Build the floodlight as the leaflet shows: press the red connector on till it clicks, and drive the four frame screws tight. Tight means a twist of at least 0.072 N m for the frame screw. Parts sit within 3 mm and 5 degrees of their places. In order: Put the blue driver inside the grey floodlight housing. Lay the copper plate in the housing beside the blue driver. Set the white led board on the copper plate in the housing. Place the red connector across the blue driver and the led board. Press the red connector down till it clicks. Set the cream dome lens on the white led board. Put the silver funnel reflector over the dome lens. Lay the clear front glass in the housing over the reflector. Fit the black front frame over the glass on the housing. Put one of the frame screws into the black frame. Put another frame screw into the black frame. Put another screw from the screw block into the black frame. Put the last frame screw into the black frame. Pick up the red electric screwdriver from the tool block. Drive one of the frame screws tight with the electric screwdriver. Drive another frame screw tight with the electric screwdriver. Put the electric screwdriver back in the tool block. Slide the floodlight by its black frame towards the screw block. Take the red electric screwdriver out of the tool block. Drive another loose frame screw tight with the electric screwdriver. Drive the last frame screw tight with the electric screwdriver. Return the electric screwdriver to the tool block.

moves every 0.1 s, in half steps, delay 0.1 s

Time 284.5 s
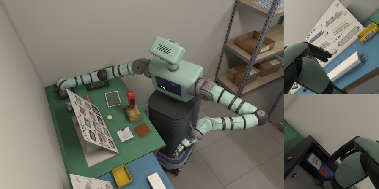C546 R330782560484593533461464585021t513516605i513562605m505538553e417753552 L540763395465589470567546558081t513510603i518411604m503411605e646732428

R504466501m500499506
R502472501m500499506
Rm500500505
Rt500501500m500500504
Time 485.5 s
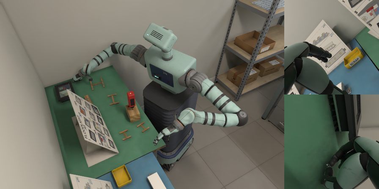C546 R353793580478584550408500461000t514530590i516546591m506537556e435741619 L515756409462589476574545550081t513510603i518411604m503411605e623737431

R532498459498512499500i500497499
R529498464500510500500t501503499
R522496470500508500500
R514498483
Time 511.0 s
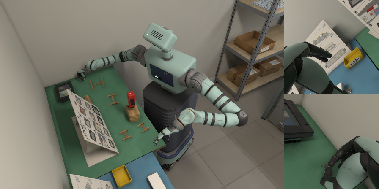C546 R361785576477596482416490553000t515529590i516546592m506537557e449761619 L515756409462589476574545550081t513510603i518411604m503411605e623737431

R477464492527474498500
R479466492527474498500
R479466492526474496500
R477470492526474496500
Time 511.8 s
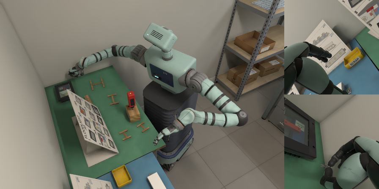C546 R350774573482597514402481509000t515529590i516546592m506537557e435745617 L515756409462589476574545550081t513510603i518411604m503411605e623737431

R472498492525474499500
R472498492524474497500
R474498489526474496500
R474498489527474498500t501503499
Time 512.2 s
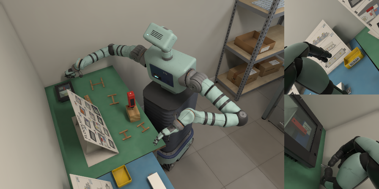C546 R343775571480593530402484486000t515529590i516546592m506537557e429740614 L515756409462589476574545550081t513510603i518411604m503411605e623737431

R474498491525476499500i501497499m500500499
R479498492520480498500
R483498492515482500500t500503499
R491502497510488499500i500498499
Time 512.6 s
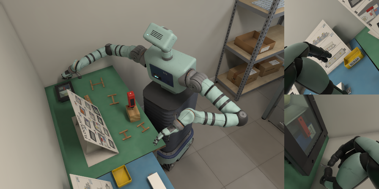C546 R337775569475587542406490467000t516529590i516546592m506537556e425736609 L515756409462589476574545550081t513510603i518411604m503411605e623737431

R496506499506494500500
R498506499
R502508499500498500500m500500501
hold
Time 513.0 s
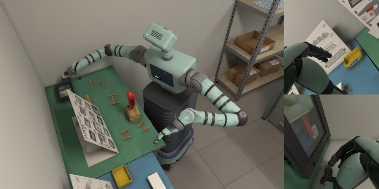C546 R335777569473585545408491462000t515529590i516546592m506537556e424737608 L515756409462589476574545550081t513510603i518411604m503411605e623737431

R502500501
hold
hold
R502498499499500496500
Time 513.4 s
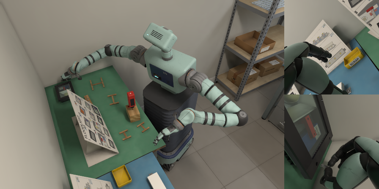C546 R335778569473585545408491461000t515529590i516546592m506537557e424737608 L515756409462589476574545550081t513510603i518411604m503411605e623737431

R504500499498500494500
R504500499496500495500
R503500497496500495500
R504500499
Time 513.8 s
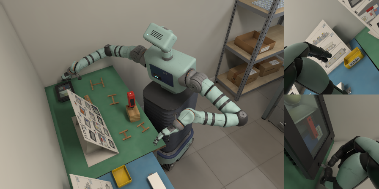C546 R336779569477587543408494462000t515529590i516546592m506537557e424737607 L515756409462589476574545550081t513510603i518411604m503411605e623737431

R502500499
hold
R502498501
R502498501
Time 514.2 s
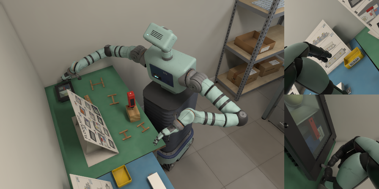C546 R336779568477588543408495462000t515529590i516546592m506537557e423738607 L515756409462589476574545550081t513510603i518411604m503411605e623737431

R502498501
R502498501
R502498499
R502498499
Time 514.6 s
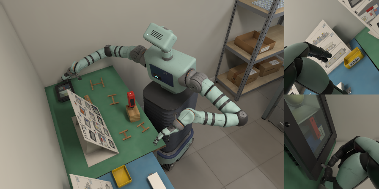C546 R336780568477588543408495462000t515529590i516546592m506537557e423738607 L515756409462589476574545550081t513510603i518411604m503411605e623737431

hold
hold
R502496501507500502500
R504496499514500506500
R503498497519500509500
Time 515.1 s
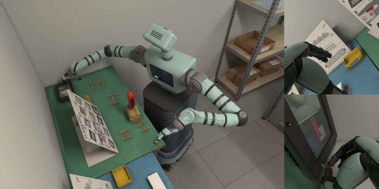C546 R336780568476586546408495462000t515529590i516546592m506537557e423738606 L515756409462589476574545550081t513510603i518411604m503411605e623737431

R503498497524500512500
R505498496529500512500
R505498494529500512500
R505496494526500511500
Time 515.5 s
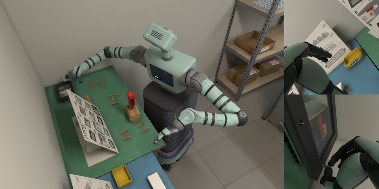C546 R336780568470575559408495461000t515529590i516546592m506537557e422740604 L515756409462589476574545550081t513510603i518411604m503411605e623737431

R505496496522500510500
R503498497517500508500
R504498499512500505500
R502498501507500502500
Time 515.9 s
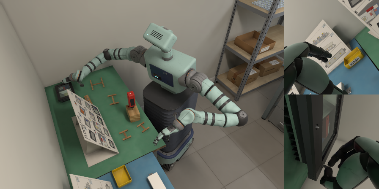C546 R336779567465561571409495460000t515529590i516546592m506537557e421743601 L515756409462589476574545550081t513510603i518411604m503411605e623737431

R502500501
R502502501
R502502501
hold
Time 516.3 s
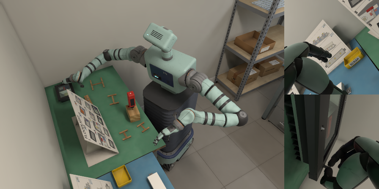C546 R336780567465559573409495460000t515529590i516546592m506537557e421743600 L515756409462589476574545550081t513510603i518411604m503411605e623737431

hold
hold
hold
Rt501502499i500498499
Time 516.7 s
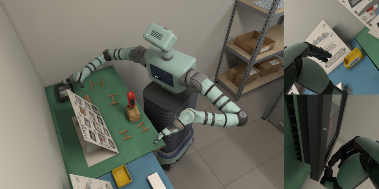C546 R336780567465559573409495460000t515529590i516546592m506537557e421744600 L515756409462589476574545550081t513510603i518411604m503411605e623737431

Rt500501500i500499500
Rt500499500i500501500
Rt500498500i500502500
Rt500497500i500503500
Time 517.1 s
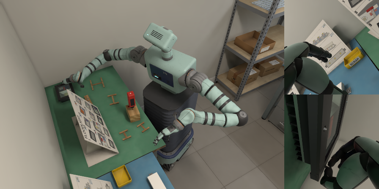C546 R336780567465559573409495460000t515529590i516546592m506537557e421744600 L515756409462589476574545550081t513510603i518411604m503411605e623737431

Rt500496500i500506500m500500501
Rt500496500i499507500m500500502
Rt500498500m500500503
Rm500500503
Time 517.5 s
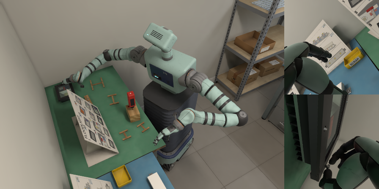C546 R336780567465559573409495460007t515525590i515552592m506537558e421744600 L515756409462589476574545550081t513510603i518411604m503411605e623737431

Ri500500499m500500503
hold
hold
R502488499
R504478499
